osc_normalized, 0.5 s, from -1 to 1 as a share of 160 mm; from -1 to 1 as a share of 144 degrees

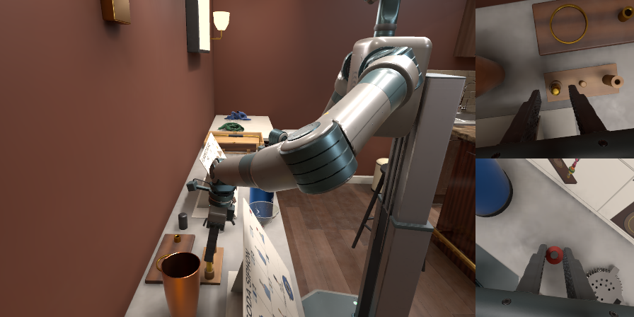R 436 -185 50, 23 19 -95, 64 -77 0, 28. L 527 382 105, 17 3 -98, 18 -98 0, 48. Base. Camera 320 1069 652, 17 -93 -34, -98 -19 2

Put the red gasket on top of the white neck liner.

[-0.035, 0.187, 0.720, -0.002, 0.003, -0.017, 1.00, 0.000, 0.000, 0.000, 0.000, 0.000, 0.000, 0.26, 0.000, 0.000, 0.000]
